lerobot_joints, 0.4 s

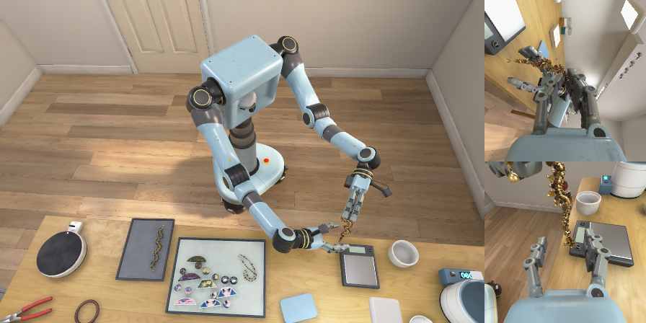R joints 65 10 47 68 -75 112, 777 -160 834, 46 80 -38, 87 -50 -1, 65. L joints 73 -17 45 -126 61 30, 762 -138 946, 40 -89 -23, 10 -21 97, 7. Torso joints 249. Camera 849 -600 1840, -46 32 -83, 63 77 -6
{"right_j1.pos": 64.8, "right_j2.pos": 10.2, "right_j3.pos": 47.0, "right_j4.pos": 68.4, "right_j5.pos": -74.6, "right_j6.pos": 111.7, "right_grip.pos": 63, "left_j1.pos": 72.6, "left_j2.pos": -17.3, "left_j3.pos": 44.8, "left_j4.pos": -125.9, "left_j5.pos": 61.3, "left_j6.pos": 30.4, "left_grip.pos": 7, "t1.pos": 249.1}

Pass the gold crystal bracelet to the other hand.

{"right_j1.pos": 65.4, "right_j2.pos": 9.9, "right_j3.pos": 46.3, "right_j4.pos": 68.0, "right_j5.pos": -74.5, "right_j6.pos": 111.4, "right_grip.pos": 28, "left_j1.pos": 72.6, "left_j2.pos": -17.3, "left_j3.pos": 44.7, "left_j4.pos": -125.8, "left_j5.pos": 61.3, "left_j6.pos": 30.4, "left_grip.pos": 0, "t1.pos": 249.1}
